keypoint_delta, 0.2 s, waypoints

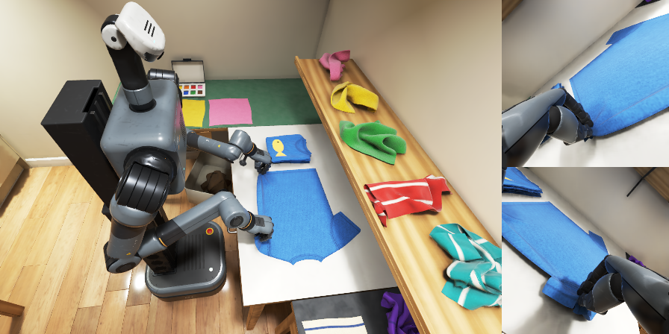R 79 865 397, 0 100 0, 99 0 13, 0, tips 15 38 124, 24 50 125, 6 51 125, -13 48 121. L 95 883 708, 0 100 0, -99 0 -13, 0, tips 16 -41 124, 24 -53 125, 6 -52 124, -13 -48 121. Base. Camera 1721, 4 77 64, 100 -5 0

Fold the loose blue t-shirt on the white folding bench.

R512492502495500499495501499t507539479i498476487m500489494r500500500 L506497501493500499493501499t507461478i498523488m500512494r500500500 B500500500
